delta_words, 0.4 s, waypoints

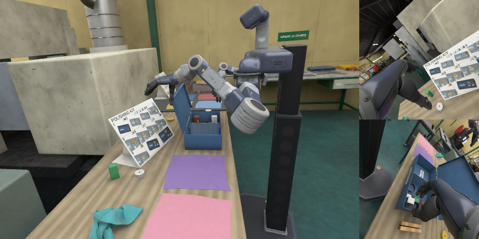R 260 411 1448, -8 100 4, -35 1 -94, 37, tips 15 20 124, 24 73 125, 6 73 125, -10 40 66, -21 39 59. L -107 231 920, -40 91 14, 86 42 -29, 96, tips 15 12 123, 21 -106 124, 4 -106 125, -13 -107 122, -28 -104 102. Base. Camera 603, -3 35 94, 100 8 0

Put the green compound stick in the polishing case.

R right 0 tipaway 0 open 1t501500500i500500500m500500500r500500500l499500499 L right 0 tipaway 0 B535566452
